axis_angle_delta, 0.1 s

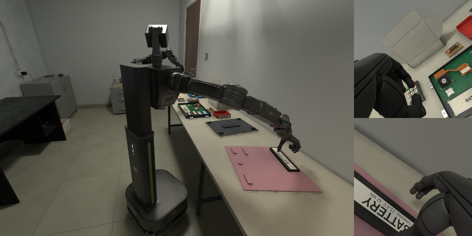R 364 -714 71, 0 1 -100, 72 -69 -1, 68, tips 12 -1 105, 20 79 105, 6 79 105, -8 34 55, -18 32 50. L 487 259 341, 0 1 -100, -90 43 1, 5, tips 15 -27 91, 15 -52 92, 5 -36 62, -8 -33 55, -17 -33 50. Base. Camera -551 -845 572, 62 67 -41, 74 -67 1

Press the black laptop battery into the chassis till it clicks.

right position: 0.2 0.2 0.1; rotation: -0.78 0.62 -0.08 0.2; gripper: 6.7; thumb: 0.0 0.0 0.0; index: 0.0 0.0 0.0; middle: 0.0 0.0 0.0; ring: 0.0 0.0 0.0; little: 0.0 0.0 0.0
left position: 0.2 0.3 -0.1; rotation: -0.96 0.26 0.04 0.2; gripper: 0.5; thumb: 0.0 0.0 0.0; index: 0.0 0.0 0.0; middle: 0.0 0.0 0.0; little: 0.0 0.0 0.0
base: 0.0 0.1 0.1
